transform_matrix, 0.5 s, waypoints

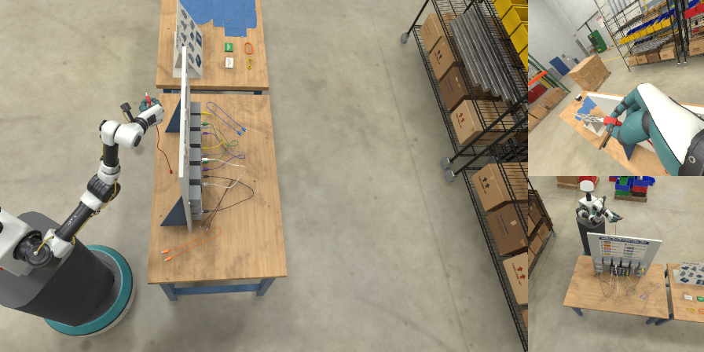R 669 -243 761, 60 70 -39, 76 -66 0, 3, tips 15 33 124, 16 57 125, 6 45 63, -10 43 56, -22 42 51. Base. Camera 4 -948 1968, 45 12 -88, 47 -87 12
matrix: 0.257 0.756 0.602 0.669 0.294 -0.655 0.696 -0.243 0.920 -0.002 -0.391 0.761; gripper: 0.003; thumb: 0.015 0.033 0.124; index: 0.016 0.057 0.125; middle: 0.006 0.045 0.063; ring: -0.010 0.043 0.056; little: -0.022 0.042 0.051
base: 0.000 0.000 0.000

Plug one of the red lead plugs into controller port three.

matrix: 0.258 0.756 0.602 0.669 0.294 -0.655 0.696 -0.244 0.920 -0.002 -0.391 0.760; gripper: 0.000; thumb: 0.019 0.057 0.115; index: 0.021 0.032 0.114; ring: -0.010 0.044 0.055; little: -0.021 0.041 0.051
base: 0.000 0.000 0.001
